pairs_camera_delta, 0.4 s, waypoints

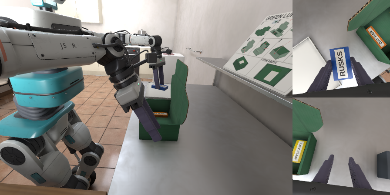R 28 99 429, 46 82 33, -2 39 -92, 44. L 84 -73 894, 13 95 30, -50 32 -80, 54. Camera 398, 5 -92 -39

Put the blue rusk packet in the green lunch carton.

R: position x=+0 y=+0 z=+0 | L: position x=-16 y=+41 z=-95 rotation rx=+1.1 ry=-25.8 rz=-11.2 grip=-8
